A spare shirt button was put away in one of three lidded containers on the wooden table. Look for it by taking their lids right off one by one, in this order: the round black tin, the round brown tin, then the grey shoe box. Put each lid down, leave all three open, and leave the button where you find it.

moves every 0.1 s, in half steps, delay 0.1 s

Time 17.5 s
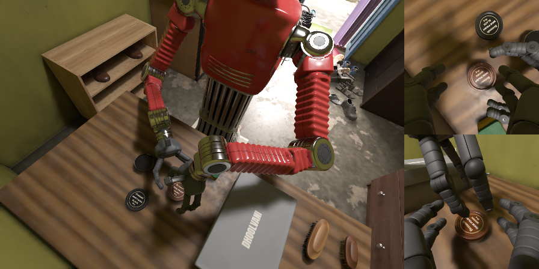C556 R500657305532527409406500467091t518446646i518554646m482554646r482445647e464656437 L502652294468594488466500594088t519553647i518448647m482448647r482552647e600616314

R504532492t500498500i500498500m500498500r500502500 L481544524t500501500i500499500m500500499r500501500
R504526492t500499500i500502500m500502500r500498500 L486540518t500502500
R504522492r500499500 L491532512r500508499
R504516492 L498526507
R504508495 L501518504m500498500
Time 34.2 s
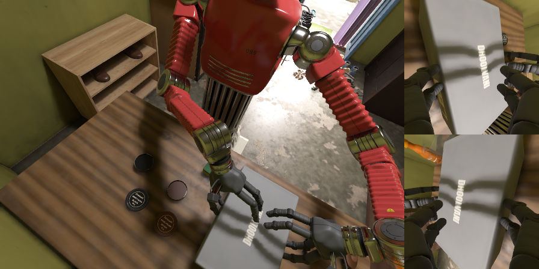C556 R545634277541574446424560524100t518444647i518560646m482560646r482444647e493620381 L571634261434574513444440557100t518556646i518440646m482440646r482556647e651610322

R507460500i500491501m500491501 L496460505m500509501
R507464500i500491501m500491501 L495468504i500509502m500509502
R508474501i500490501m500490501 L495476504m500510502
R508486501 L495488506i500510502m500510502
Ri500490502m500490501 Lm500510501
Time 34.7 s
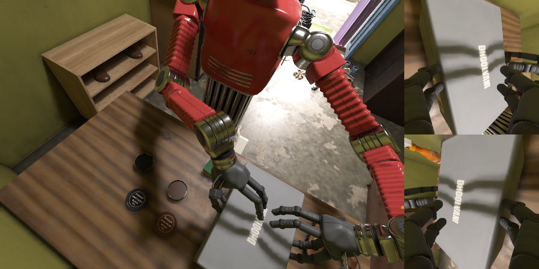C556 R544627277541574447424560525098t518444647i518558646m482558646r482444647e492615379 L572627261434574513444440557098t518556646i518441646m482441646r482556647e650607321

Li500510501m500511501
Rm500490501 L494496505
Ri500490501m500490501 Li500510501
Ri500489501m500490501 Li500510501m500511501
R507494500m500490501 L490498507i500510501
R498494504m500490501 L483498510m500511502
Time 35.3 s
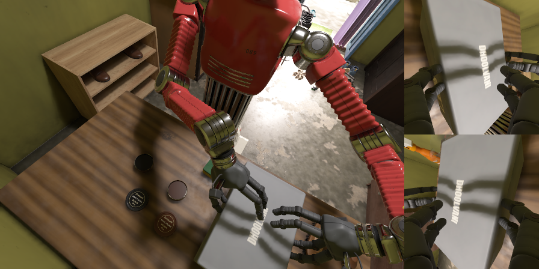C556 R544627277541574447424560525097t518444647i518557646m482557646r482444647e492615379 L572626261434574513444440557097t518556646i518443646m482443646r482556647e651607321

R487494510m500490502 L471496514i500510501
R467496519m500489502 L451496524
R449494525 L431496531
R431494531i500489501 L413496540
R419494538e435526533 L400496546m500511501
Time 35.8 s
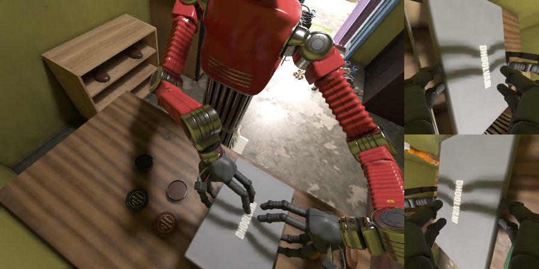C556 R534626282541574447424560525096t518444647i518556646m482557647r482444647e486618381 L562626265434574513443440557096t518556646i518444646m482443647r482556647e648608320

R415496540m500489501 L398496548
R411494541 L394496548i500510502
R413496540 L394496548
R411496541 L394496548m500511501
R413494540 L395496550
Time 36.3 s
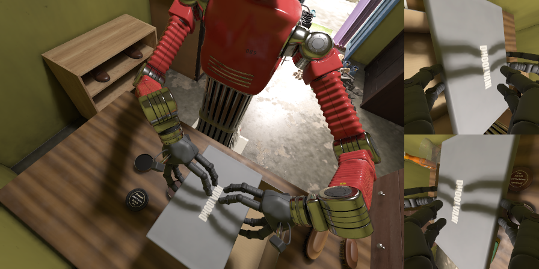C556 R510626293541574446424560525096t518444647i518556646m482556647r482444647e469624391 L538626276434574513443440557096t518556646i518444647m482444647r482556647e637612317

R415494540i500490502 L397494549
R413496540e446508545 L394494551i500510501
R413496540 L395494550
R414494539 L397496549
R415496540 L397496549
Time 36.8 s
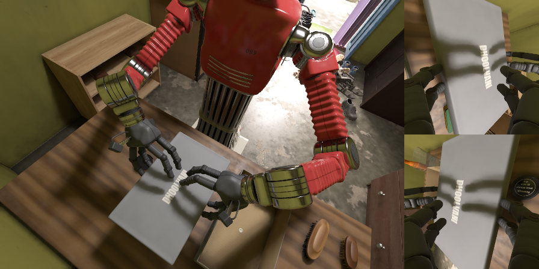C556 R485625303541574446424560525096t518444647i518556647m482556647r482444647e455626402 L513626286434574512443440557096t518556646i518444647m482444647r482556647e621614314

R414496539 L395496550
R414496539i500490501 L396494552
R414496539 L398494550
R413496540 L395494550
R413496540 L395496550
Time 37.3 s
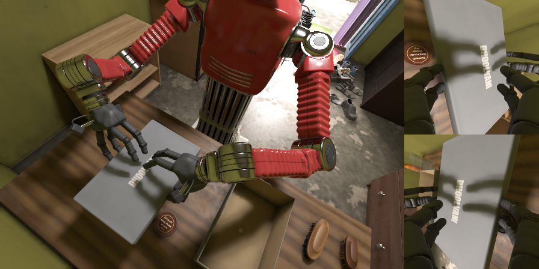C556 R461625314541574446424560525096t518444647i518556647m482556647r482444647e445626414 L489626297434574513443440557096t518556646i518444647m482444647r482556647e601613313

R414496539i500490500 L398494550
R414498539 L396496552i500510500e411500524
R413498540i500490500 L395494553
R413496540 L395494553
R414496539i500490501 L395494550
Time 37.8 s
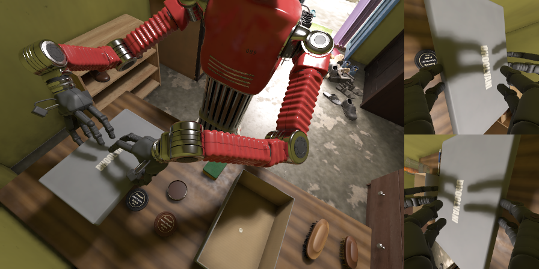C556 R436625325541574446424560525095t518444647i518556646m482556647r482444647e437622423 L464625308434574513443441557095t518556646i518445646m482444647r482556647e580611317

R414496539 L396494552i500509501m500511500
R411500538 L396496552
R417510536 L401508551
R425528533 L409526545
R451556521 L435554536m500510501
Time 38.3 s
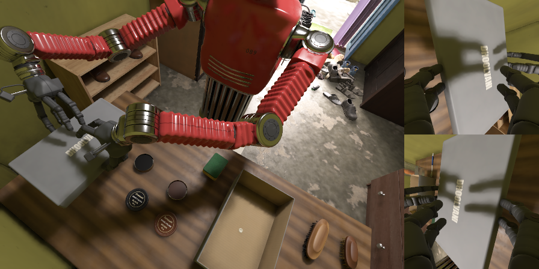C556 R413626336541574446424560524096t518444647i518556646m482556647r482444647e431617429 L440627318434574513443441557095t518556646i518445646m482444646r482556647e558604327

R479580508i500490502 L463578525i500508502
R500596500 L483592515m500510502
R506592498 L490588510
R509580498 L493576510
R509560496i500490501m500491501 L494558512
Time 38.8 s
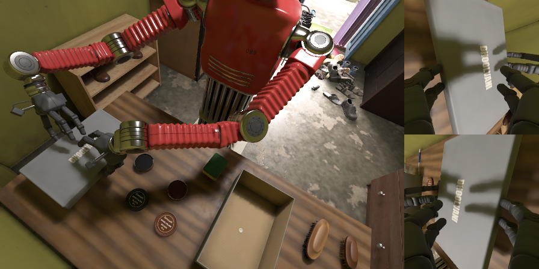C556 R407647339541574447424560524096t518444647i518556647m482556647r482444647e432622432 L434648321434574512443441557096t518556646i518444647m482444646r482556647e552610334

R509546496 L496544511
R510538497 L493534510
R509530496e504508502 L493526510
R509522496 L493518510i500509501
R509512496 L494508512
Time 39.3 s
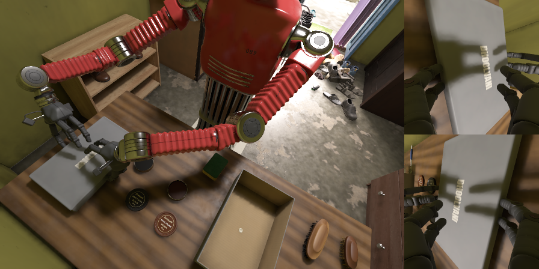C556 R406658339541574446424560525096t518444647i518556647m482556647r482444647e434625433 L434659321434574512444440557096t518556646i518444647m482444647r482556647e552615337

R510504497 Lm500511501
hold
hold
R502498503t500498500i500493501m500493501r500498500 L503496508t500502501i500507501m500509502r500502500
R497494510t500496500i500496501m500496501r500496500 L511492504t500504500i500504501m500506502r500504500e516518495
R494478512i500497501m500498501 L516476501i500502501m500504502
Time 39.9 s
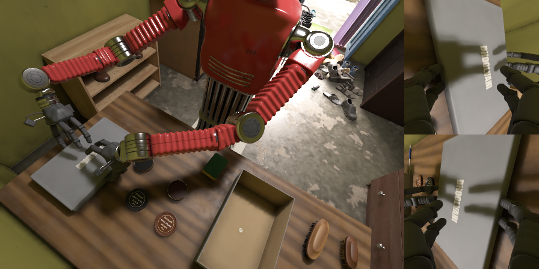C556 R406659339541574446424560524095t518444647i518555647m482555647r482444647e434626434 L435660321434574512444440557095t518556646i518445647m482445647r482556647e553616337

R492458513i500500501m500500501 L516456498i500499501m500501501
R491430512i500503500m500504500 L513428498i500495500m500498500
R494412509i500506499m500506499 L512408499i500494499m500493498
R500402513i500506499m500506499 L521400502m500492498
R503398525 L535398504i500496499
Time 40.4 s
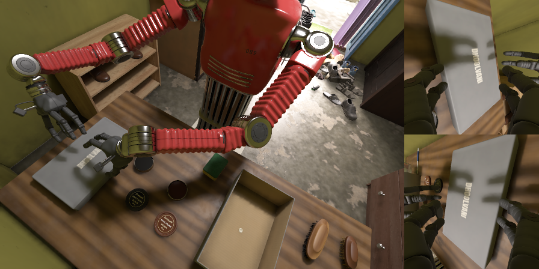C556 R405647341542573446424561523099t518440647i518555648m482556648r482441647e431622435 L438647320433573513445439557100t518559646i518444648m482446648r482560647e557614332

R509404543 L555406507
R514408552 L566410511e548490464
R515420554 L566424511
R514434547 L557438510
R511454534e487486527 L542454506
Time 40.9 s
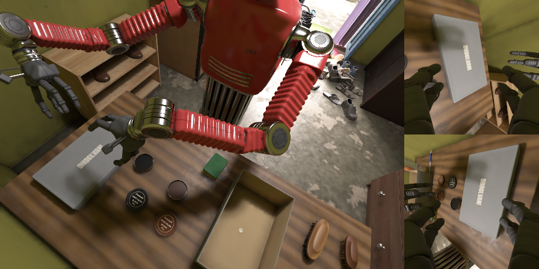C556 R407623351541573446424560524103t518440647i518559647m482560647r482441647e427617442 L451624322433573513445439557103t518559646i518440647m482440647r482560647e567610323

R507472520e490486520 L524472505
R503486510e493490510 L510486503
L504494502
hold
hold
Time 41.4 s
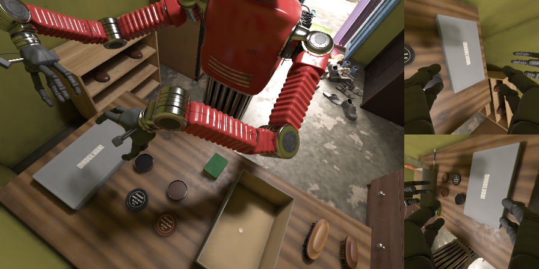C556 R408617356542573446424561524103t518440647i518559647m482560647r482441647e425614446 L457617323433573513445439557103t518559646i518440647m482440647r482560647e571608320

hold
hold
hold
hold
hold
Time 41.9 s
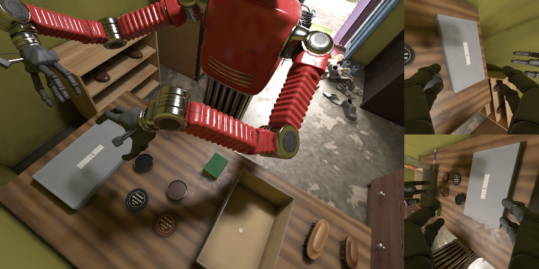C556 R408617356542573446424561523103t518440647i518559647m482560647r482441647e425614446 L457617323433573514445439557103t518559646i518440647m482440647r482560647e571608320

hold
hold
hold
hold
hold
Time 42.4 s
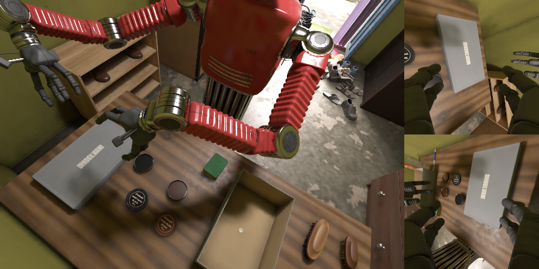C556 R408617356542573446424561523103t518440647i518559647m482560647r482441647e425614446 L457617323433573514445439557103t518559646i518440647m482440647r482560647e571608320

done
